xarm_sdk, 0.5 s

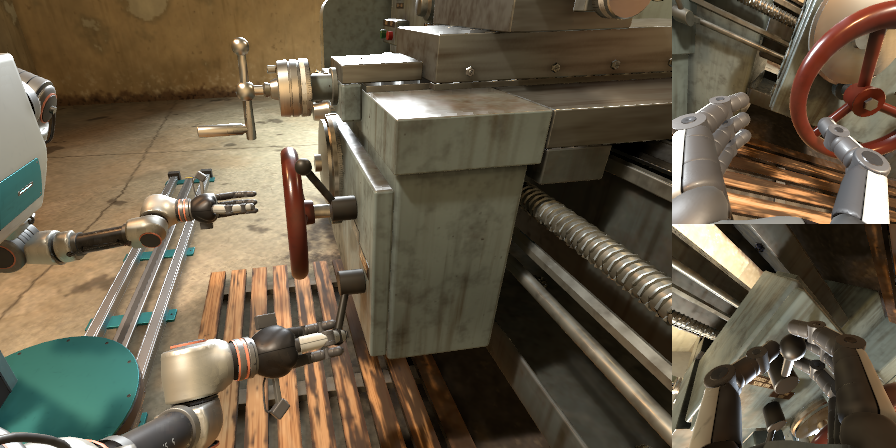R 639 -154 494, 92 33 -21, -38 61 -69, 26, tips 0 -13 142, 23 13 145, 0 30 149, -23 17 146. L 484 331 525, 100 0 0, 0 -95 31, 75, tips 0 47 145, 23 -45 147, 0 -45 147, -23 -45 147. Camera 573 -659 989, 12 87 -48, 99 -15 -2
right.set_servo_cartesian([638.6, -153.6, 493.9, -106.9, 43.7, -81.8])
right.set_gripper_position(175)
right.move_thumb(0.0, -13.4, 142.4)
right.move_index(23.0, 13.2, 144.7)
right.move_middle(0.0, 30.3, 148.6)
right.move_ring(-23.0, 17.1, 145.6)
left.set_servo_cartesian([483.6, 330.6, 525.3, 90.1, -72.2, 90.0])
left.set_gripper_position(505)
left.move_thumb(0.0, 47.3, 145.1)
left.move_index(23.0, -44.9, 146.9)
left.move_middle(0.0, -45.3, 146.8)
left.move_ring(-23.0, -45.4, 146.6)

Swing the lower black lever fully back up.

right.set_servo_cartesian([609.5, -157.4, 493.8, -106.7, 44.0, -81.8])
right.set_gripper_position(287)
right.move_thumb(0.0, -27.4, 143.7)
right.move_index(23.0, 25.8, 145.7)
right.move_middle(0.0, 38.0, 147.6)
right.move_ring(-23.0, 27.4, 146.1)
left.set_servo_cartesian([483.5, 330.6, 525.1, 90.1, -72.2, 90.0])
left.set_gripper_position(508)
left.move_thumb(0.0, 47.2, 145.2)
left.move_index(23.0, -45.3, 146.9)
left.move_middle(0.0, -46.2, 147.0)
left.move_ring(-23.0, -46.0, 146.9)
